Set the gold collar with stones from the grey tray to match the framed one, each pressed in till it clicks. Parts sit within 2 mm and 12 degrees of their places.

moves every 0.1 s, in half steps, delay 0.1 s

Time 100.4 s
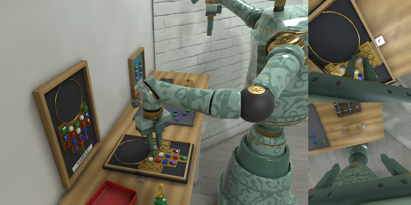C530 R567574540500600500524500597110e590535606 L498638410501600500586500550020e564581379

hold
hold
L501500502501500502480
hold
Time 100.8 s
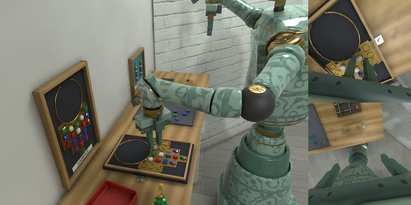C530 R567574540500600500524500597110e590535606 L499637410500600500586500551000e564580379

L500498500500500500500
hold
L500502500
L503512501
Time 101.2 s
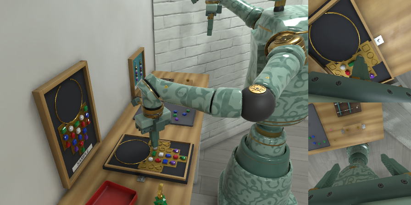C530 R567574540500600500524500597110e590535606 L498637410500600500586500551000e564580379

L503520501
L502524499
L502530499
hold
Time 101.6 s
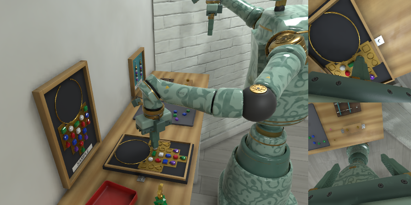C530 R568574540500600500524500597110e590535606 L498638410499600500586501551000e564581379

hold
hold
L502532499
L502536499
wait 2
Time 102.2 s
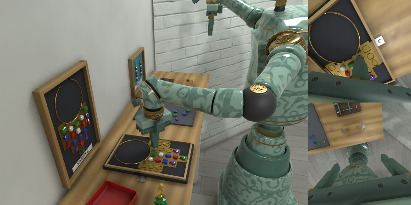C530 R568574540500600500524500597110e590535606 L498638410498600500586501551000e564581379

L502510499
L502486503
L502472518
L505468542500502500520
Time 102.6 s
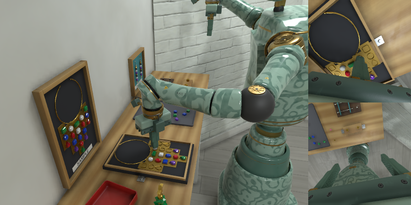C530 R567574539501600500524500597110e590535606 L498636411500600500586500551000e564580379

L507478581
L504486614500504500500
L504494625
L505498627500504500500
